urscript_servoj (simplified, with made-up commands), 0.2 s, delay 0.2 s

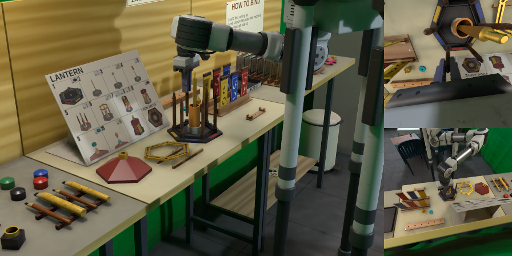R joints -82 103 93 118 -100 -82 -64, 634 169 145, 0 0 -100, -49 87 0, 11. Torso joints 675. Base. Camera -784 1062 677, 78 -50 -38, -54 -84 0
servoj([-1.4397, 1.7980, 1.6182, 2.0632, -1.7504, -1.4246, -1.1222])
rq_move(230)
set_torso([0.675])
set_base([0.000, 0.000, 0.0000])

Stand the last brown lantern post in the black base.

servoj([-1.4443, 1.8056, 1.6253, 2.0652, -1.7540, -1.4151, -1.1184])
rq_move(255)
